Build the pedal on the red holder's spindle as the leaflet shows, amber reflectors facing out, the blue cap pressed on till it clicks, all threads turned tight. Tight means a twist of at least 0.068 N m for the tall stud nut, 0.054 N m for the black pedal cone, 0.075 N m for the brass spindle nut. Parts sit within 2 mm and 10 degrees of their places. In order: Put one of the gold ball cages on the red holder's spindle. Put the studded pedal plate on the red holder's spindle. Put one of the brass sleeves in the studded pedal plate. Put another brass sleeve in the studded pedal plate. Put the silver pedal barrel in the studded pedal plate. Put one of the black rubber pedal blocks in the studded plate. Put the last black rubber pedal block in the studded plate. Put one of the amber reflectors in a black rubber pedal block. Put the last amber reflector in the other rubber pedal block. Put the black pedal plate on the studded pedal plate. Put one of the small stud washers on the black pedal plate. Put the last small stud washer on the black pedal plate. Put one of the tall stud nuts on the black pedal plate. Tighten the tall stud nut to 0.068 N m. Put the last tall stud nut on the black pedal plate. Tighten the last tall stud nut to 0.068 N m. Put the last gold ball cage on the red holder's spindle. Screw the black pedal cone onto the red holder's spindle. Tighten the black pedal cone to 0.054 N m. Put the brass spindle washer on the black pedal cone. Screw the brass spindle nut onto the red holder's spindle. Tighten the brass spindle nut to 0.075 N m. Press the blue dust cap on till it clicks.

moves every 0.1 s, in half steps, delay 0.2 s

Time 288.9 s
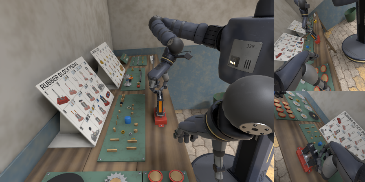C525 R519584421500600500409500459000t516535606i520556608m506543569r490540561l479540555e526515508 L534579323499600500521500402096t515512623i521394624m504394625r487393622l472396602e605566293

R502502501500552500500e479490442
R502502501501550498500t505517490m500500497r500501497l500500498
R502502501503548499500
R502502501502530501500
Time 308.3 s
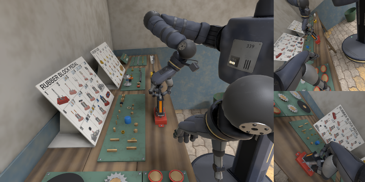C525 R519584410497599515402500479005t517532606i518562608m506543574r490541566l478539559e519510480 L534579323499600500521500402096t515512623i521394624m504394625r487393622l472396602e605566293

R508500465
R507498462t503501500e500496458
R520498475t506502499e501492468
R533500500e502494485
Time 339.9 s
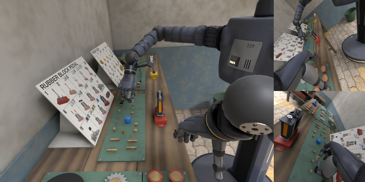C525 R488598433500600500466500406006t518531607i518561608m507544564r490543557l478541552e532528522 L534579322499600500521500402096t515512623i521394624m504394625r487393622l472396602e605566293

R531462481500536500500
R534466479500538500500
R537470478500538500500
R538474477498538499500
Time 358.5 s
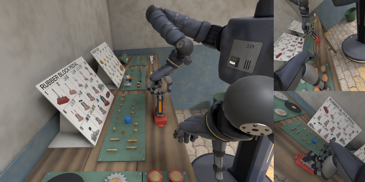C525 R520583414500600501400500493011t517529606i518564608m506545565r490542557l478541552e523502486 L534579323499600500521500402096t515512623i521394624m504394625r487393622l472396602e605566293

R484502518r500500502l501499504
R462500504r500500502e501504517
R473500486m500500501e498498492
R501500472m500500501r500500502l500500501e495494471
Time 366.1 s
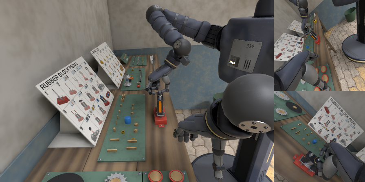C525 R518584413500600501400500493012t514527607i517565608m506544575r490540566l478539560e523503486 L534579323499600500520500402096t515512623i521394624m504394625r487393622l472396602e605566293

R526500519t500501500
R503500533
R498500537t499500500
R504502535
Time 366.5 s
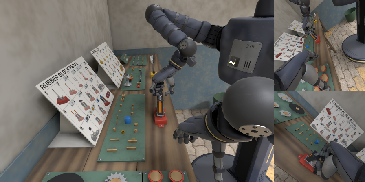C525 R522584411500600500400500493011t518529607i518566608m506544574r490540566l478539560e522503484 L534579322499600500521500402096t515512623i521394624m504394625r487393622l472396602e605566293

R483502520e505500526
R461500502e503500518
R475498484e499500494
R500500474e494496475
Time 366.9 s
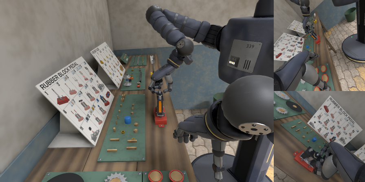C525 R519584417500600500400500494011t517529607i517565608m506544575r490540566l478539560e523503490 L534579323499600500521500402096t515512623i521394624m504394625r487393622l472396602e605566293

R502500463
R496500457t505500500
R515502469t506501499
R536502492t504502498
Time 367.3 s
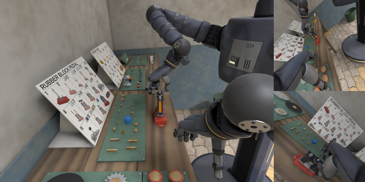C525 R518584412500600500400500493013t514527608i517565608m506544575r490540566l478539560e522503484 L534579323499600500520500402096t515512623i521394624m504394625r487393622l472396602e605566293

R524500518t501501499
R502500534t499500500
R500502538e506498539
R504502535e508496533
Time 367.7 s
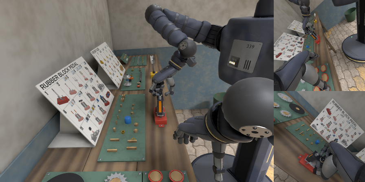C525 R522584411500600500400500493011t519529606i518566608m506544574r490540566l478539560e522503484 L534579322499600500521500402096t515512623i521394624m504394625r487393622l472396602e605566293

R483500520e505500529
R461498502e502504520
R473500486500500500500e498502496
R500502474
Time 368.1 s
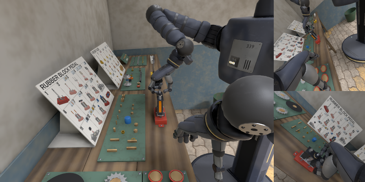C525 R519584417500600500400500494011t518529606i517565608m506544575r490540566l478539560e523503490 L534579323499600500521500402096t515512623i521394624m504394625r487393622l472396602e605566293

R503500462
R497500456
R514502471t505502499
R536502494
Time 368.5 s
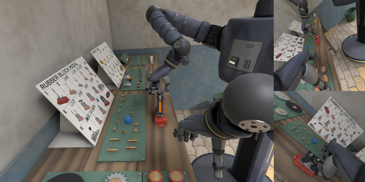C525 R518584412500600500400500493013t515527608i517565608m506544575r490540566l478539560e522503483 L534579323499600500520500402096t515512623i521394624m504394625r487393622l472396602e605566293

R526500519t500501500
R504500535t499500500e506496532
R499502539e507496538
R504504538
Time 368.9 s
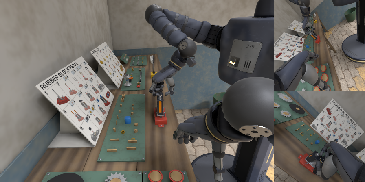C525 R522584410500600500400500493011t519529606i517565608m506544574r490540566l478539560e522503482 L534579322499600500521500402096t515512623i521394624m504394625r487393622l472396602e605566293

R485500521
R461498502i500498499
R475500484
R501502475i500499500
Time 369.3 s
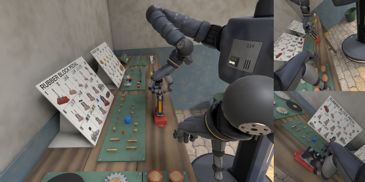C525 R520584417500600500400500493011t518529606i517565608m506544574r490540566l478539560e523503489 L534579323499600500521500402096t515512623i521394624m504394625r487393622l472396602e605566293

R515500479i500500501
R516500486t506499501
R514498490
R506498494t505500500i500500499 L502500497
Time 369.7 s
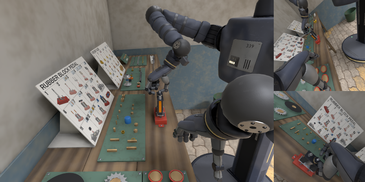C525 R518584415500600500400500493010t514529606i517565608m506544575r490540566l478539560e522503487 L534579323499600500520500402096t515512623i521394624m504394625r487393622l472396602e605566293

Rt501500500 L499500502
R498500503t499500500
R501500503500494500500
R500500500500468500500e508498533
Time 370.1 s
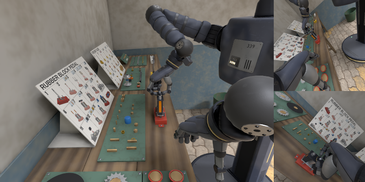C525 R519584413500600500400500493011t519529607i518565608m506544575r490540566l478539560e522503486 L534579322499600500521500402096t515512623i521394624m504394625r487393622l472396602e605566293

R498498499500442500500
R499498502498430499500
R501498503498432499500e521512572
R500498500499456502500
